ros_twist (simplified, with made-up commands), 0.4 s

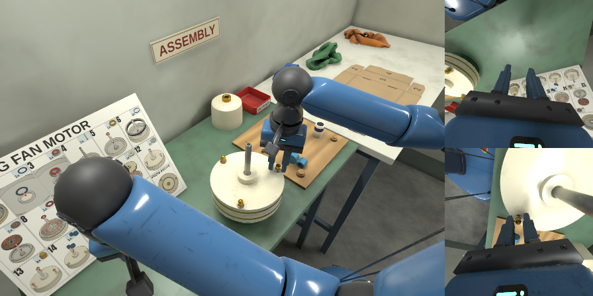R 411 -23 124, 0 0 -100, 88 47 0, 21. L 440 340 176, 13 -7 -99, 50 87 0, 34. Base. Camera 198 372 618, 51 -49 -71, -72 -70 -3

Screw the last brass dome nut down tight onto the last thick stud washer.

right_twist: {linear: {x: 0.001, y: 0.000, z: 0.001}, angular: {x: 0.00, y: -0.01, z: 2.09}}
right_gripper: {position: 0.021}
left_twist: {linear: {x: 0.000, y: 0.000, z: 0.000}, angular: {x: 0.00, y: 0.00, z: 0.00}}
left_gripper: {position: 0.034}
cmd_vel: {linear: {x: 0.000, y: 0.000}, angular: {z: 0.000}}
